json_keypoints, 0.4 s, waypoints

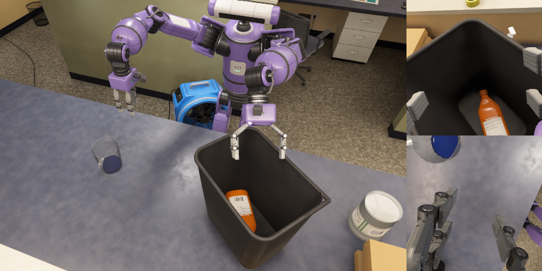R 631 -332 322, 0 0 -100, -100 1 0, 60. L 840 244 438, 70 24 -67, 33 -95 0, 128. Camera 1402 260 1124, -64 -22 -73, -32 95 0
{"right": {"points": [630.3, -332.6, 442.1, 670.7, -332.8, 322.2, 590.6, -332.1, 322.0]}, "left": {"points": [755.5, 214.6, 518.0, 864.3, 173.9, 438.1, 815.9, 313.7, 438.0]}}

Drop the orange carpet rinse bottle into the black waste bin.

{"right": {"points": [631.1, -332.1, 440.6, 671.3, -332.7, 320.7, 591.3, -332.0, 320.6]}, "left": {"points": [745.7, 210.0, 547.3, 854.3, 169.5, 467.0, 805.7, 309.3, 467.1]}}
